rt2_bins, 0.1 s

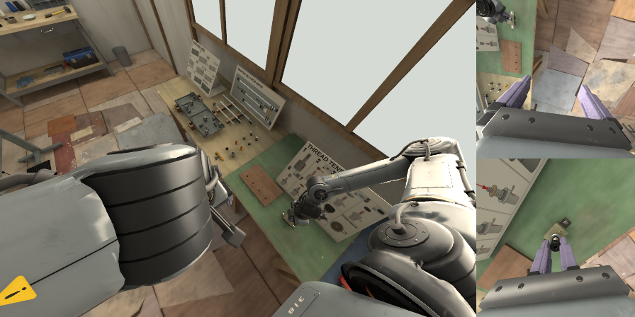R 171 -334 81, 0 -1 -100, -80 61 -1, 21. L 319 -31 490, 0 0 -100, 0 100 0, 94. Base. Camera 214 -40 879, 41 -30 -86, -60 -80 0

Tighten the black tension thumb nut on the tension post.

0 128 128 128 128 128 86 211 128 128 128 128 128 128 0 128 128 128
